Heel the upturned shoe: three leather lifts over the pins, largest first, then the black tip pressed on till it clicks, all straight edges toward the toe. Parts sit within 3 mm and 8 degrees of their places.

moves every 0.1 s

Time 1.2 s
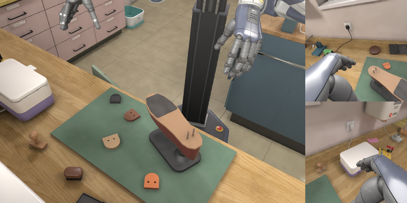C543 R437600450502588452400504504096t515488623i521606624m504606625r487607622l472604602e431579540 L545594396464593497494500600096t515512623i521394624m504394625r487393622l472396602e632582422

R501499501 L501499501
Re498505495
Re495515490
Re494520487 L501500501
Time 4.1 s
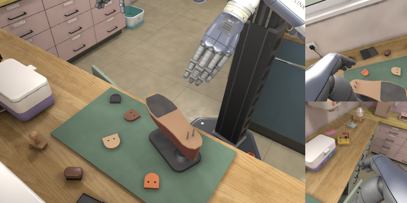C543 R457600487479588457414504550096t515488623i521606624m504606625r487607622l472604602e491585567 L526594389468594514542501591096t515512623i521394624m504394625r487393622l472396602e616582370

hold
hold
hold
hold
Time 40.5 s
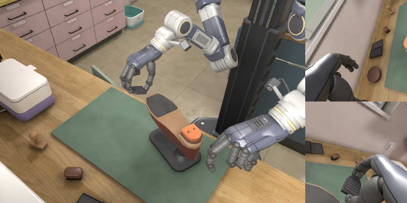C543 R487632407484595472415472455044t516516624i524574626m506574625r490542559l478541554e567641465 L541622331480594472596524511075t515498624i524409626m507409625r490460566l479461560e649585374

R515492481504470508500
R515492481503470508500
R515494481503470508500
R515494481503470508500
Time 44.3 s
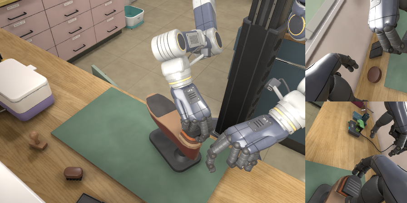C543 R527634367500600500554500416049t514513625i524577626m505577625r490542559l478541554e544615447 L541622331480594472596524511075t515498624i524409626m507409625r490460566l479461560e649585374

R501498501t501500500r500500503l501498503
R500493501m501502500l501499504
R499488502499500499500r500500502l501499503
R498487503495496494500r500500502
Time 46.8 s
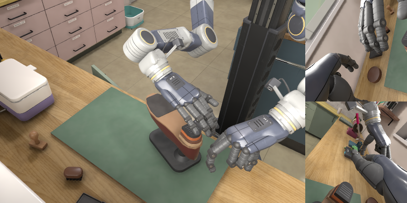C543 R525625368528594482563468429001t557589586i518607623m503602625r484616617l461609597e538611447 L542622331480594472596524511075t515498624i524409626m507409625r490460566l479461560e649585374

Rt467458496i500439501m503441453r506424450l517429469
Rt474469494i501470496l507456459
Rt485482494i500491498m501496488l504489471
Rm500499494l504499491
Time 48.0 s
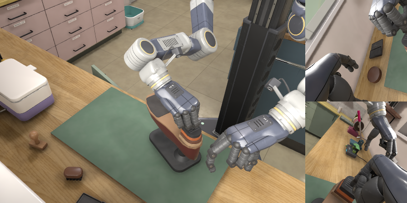C543 R525632368528594482563467429000t521544581i517547624m506544575r490540567l477538560e539616448 L542622331480594472596524511075t515498624i524409626m507409625r490460566l479461560e649585374

R500512502
R500516501501500500500
R500519501
R501521501i500501500
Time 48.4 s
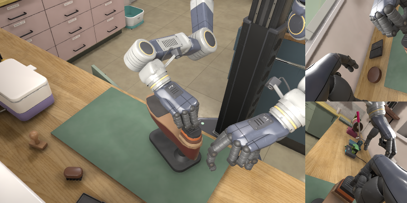C543 R525632368529594480562465430000t521544581i517548625m506544575r490540567l477538560e538616448 L542621331480594472596524511075t515498624i524409626m507409625r490460566l479461560e649585374

R501522501
R501523501i499502501
hold
hold
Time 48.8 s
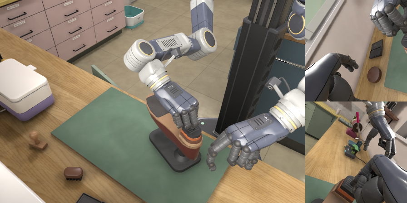C543 R525632368529593479562465430000t521544580i517548625m506544575r490540567l477538560e538617448 L542621331480594472596524511075t515498624i524409626m507409625r490460566l479461560e649585374

R501517500
R501510500
R501497500
R499480503i499500500
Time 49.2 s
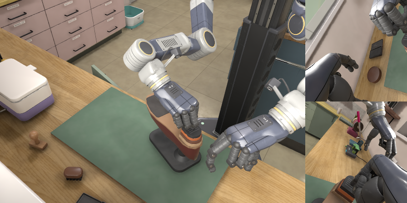C543 R525632368529594482562467429000t521544580i517549625m506544575r490540567l477538560e538616448 L541622331480594472596524511075t515498624i524409626m507409625r490460566l479461560e649585374

R491463513i499500500
R481456525i500499500
R473463534e486483498
R468474537
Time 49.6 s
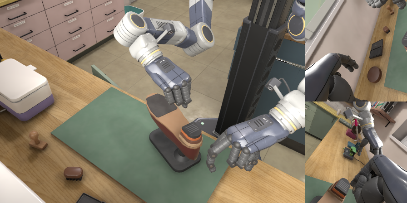C543 R517616377528594482562468429000t521544580i517548624m506544575r490540567l477538560e535609447 L542621331480594472596524511075t515498624i524409626m507409625r490460566l479461560e649585375

R470486534
R475493528
R483497520e480506507
R490499513e478513510
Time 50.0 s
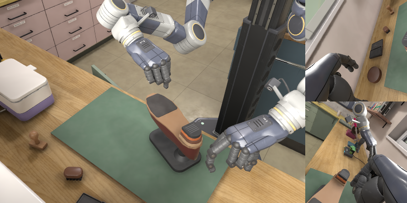C543 R506611388528594482562467429000t521544580i517548624m506544575r490540567l477538560e527610449 L541622331480594472596524511075t515498624i524409626m507409625r490460566l479461560e649585374

R496500507e485509507
R499500503
hold
hold
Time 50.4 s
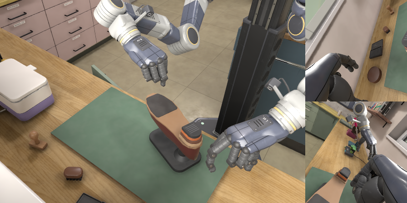C543 R504612390528594482563468429000t521544580i517548624m506544575r490540567l477538560e524612451 L542622331480594472596524511075t515498624i524409626m507409625r490460566l479461560e649585375

hold
hold
hold
hold
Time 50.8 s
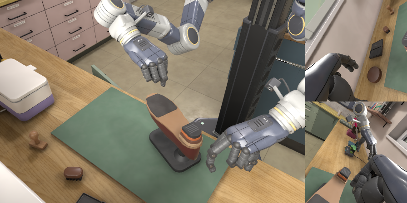C543 R504612390528594482563468429000t521544580i517548624m506544575r490540567l477538560e524612451 L541622331480594472596524511075t515498624i524409626m507409625r490460566l479461560e649585375

hold
hold
hold
hold
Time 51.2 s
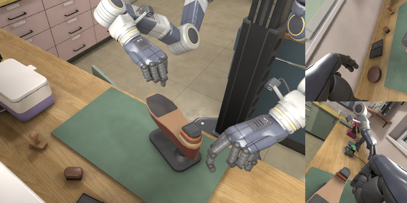C543 R504612390528594482563468429000t521544580i517548624m506544575r490540567l477538560e524612451 L541622331480594472596524511075t515498624i524409626m507409625r490460566l479461560e649585375

done
